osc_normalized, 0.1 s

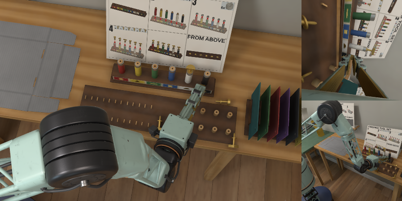R 719 -659 70, 94 -13 -30, 31 5 95, 8. Base. Camera 216 -661 1278, 33 11 -94, 31 -95 0

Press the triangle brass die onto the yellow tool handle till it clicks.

[0.003, 0.001, 0.138, 0.011, -0.014, 0.052, 1.00, 0.000, 0.000, 0.000]
